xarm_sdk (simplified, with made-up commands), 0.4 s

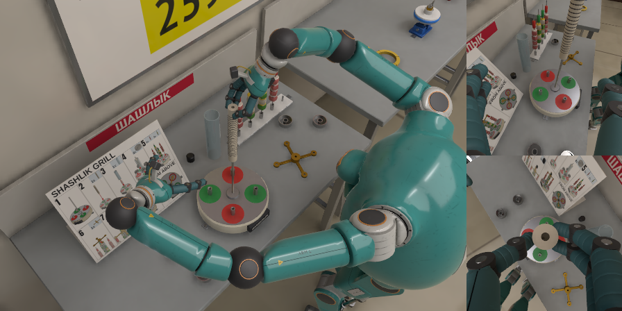R 491 128 490, 37 35 -86, 72 -69 3, 18, tips 0 -18 145, 12 17 146, -12 16 146. L 545 334 407, 6 -88 -47, -100 -7 0, 126, tips 0 75 145, 12 -74 147, -12 -74 147. Base. Camera 91 804 1334, 31 -51 -80, -86 -51 0
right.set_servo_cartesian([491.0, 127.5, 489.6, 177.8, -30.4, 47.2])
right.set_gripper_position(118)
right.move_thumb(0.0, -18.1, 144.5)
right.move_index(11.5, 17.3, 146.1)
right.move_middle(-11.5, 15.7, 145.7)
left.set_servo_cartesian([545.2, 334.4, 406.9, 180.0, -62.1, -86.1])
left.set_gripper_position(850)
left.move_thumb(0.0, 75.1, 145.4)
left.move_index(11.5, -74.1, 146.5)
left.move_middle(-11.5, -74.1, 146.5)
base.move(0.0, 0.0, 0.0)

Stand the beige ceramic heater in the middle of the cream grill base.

right.set_servo_cartesian([491.0, 127.2, 406.5, 177.9, -30.4, 47.2])
right.set_gripper_position(19)
right.move_thumb(0.0, 0.5, 135.8)
right.move_index(11.5, 1.6, 139.5)
right.move_middle(-11.5, 2.3, 140.4)
left.set_servo_cartesian([545.0, 334.3, 407.1, 180.0, -62.1, -86.2])
